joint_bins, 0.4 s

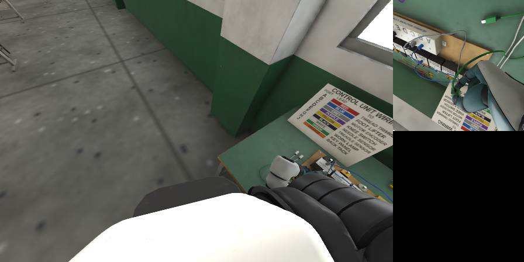R joints -49 46 117 -15 -102 -56, 81 -573 211, -14 -98 12, -13 -10 -99, 1, tips 11 37 124, 16 60 125, 7 45 63, -10 43 56, -22 42 51. Torso joints 454. Base. Head -12 57. Camera 56 -21 783, 53 -11 -84, -21 -98 0

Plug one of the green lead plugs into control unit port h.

111 141 136 131 122 87 0 128 128 128 128 128 128 128 128 128 128 128 128 128 128 128 128 128 128 128 128 128
